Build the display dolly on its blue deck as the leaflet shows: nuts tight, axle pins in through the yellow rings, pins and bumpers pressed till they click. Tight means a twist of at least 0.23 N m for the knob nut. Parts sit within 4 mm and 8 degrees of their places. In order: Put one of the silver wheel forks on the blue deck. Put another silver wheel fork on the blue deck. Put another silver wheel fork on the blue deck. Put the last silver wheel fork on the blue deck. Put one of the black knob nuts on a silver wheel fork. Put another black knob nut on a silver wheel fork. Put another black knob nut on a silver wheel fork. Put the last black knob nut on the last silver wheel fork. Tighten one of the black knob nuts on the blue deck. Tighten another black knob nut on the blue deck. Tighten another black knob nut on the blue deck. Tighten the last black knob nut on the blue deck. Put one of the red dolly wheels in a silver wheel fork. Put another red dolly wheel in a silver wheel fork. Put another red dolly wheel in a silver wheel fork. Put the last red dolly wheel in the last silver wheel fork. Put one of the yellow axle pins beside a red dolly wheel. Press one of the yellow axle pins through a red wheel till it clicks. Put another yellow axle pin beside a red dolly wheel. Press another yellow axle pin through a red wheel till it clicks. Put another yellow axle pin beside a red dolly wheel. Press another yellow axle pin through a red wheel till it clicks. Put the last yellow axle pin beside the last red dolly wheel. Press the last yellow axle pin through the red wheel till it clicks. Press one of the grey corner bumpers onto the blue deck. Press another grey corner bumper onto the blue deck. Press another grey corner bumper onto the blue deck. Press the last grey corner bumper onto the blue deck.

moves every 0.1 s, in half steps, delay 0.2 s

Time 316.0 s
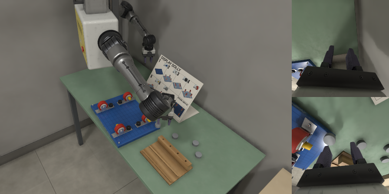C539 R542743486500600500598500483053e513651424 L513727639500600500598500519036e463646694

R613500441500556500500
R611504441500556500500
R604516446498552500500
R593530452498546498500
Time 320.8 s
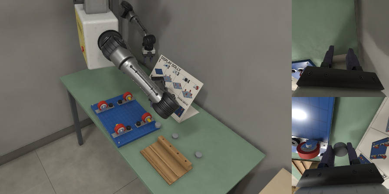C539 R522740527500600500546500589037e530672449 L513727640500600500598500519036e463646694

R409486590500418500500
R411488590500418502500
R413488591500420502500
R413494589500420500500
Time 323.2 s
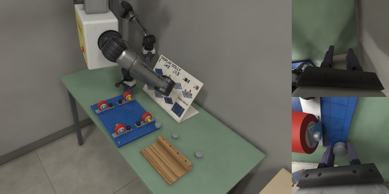C539 R478752571500600500420500560037e534693513 L513727640500600500598500519036e463646694

hold
R500502500
R500506500
R500510500
R500512500
R500514500
R500514500
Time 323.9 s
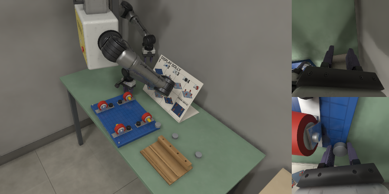C539 R478754571500600500420500560037e534693513 L513727640500600500598500519036e463646694

R500516500
hold
hold
hold
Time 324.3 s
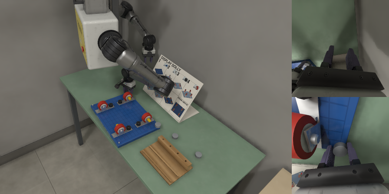C539 R478754571500600500420500560037e533693513 L513727639500600500598500519036e463646694

R502510500
R502504500
R502500500
R502496500
R502494500
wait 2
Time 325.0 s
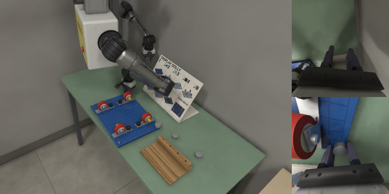C539 R478754571500600500420500560037e533693513 L513727640500600500598500519036e463646694

hold
hold
R502494500500500500511
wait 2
R500498500
R498498500
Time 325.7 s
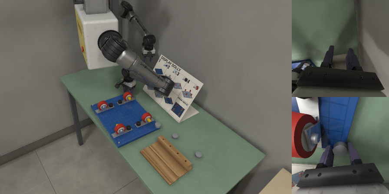C539 R478754572500600500420500560047e534693513 L513727640500600500598500519036e463646694

R498484498
R507466495500504500505
R532452476500518500500
R557450455500534500500
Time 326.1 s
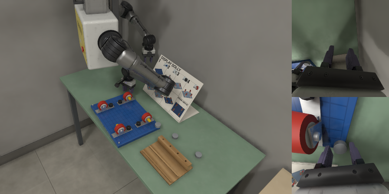C539 R478751571500600500420500560052e534693513 L513727640500600500598500519036e463646694

R580466434500548500500
R593484424498556500500e516470371
R598494421498560500500
R598500421500560500500
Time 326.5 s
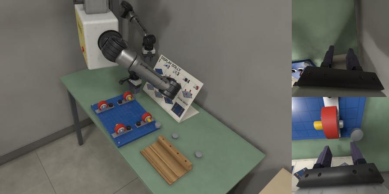C539 R491742561500600500440500580053e540687500 L513727640500600500598500519036e463646694

R598502421500560500500
R598502419500560500500
R596500421500558500500
R596500419500558500500
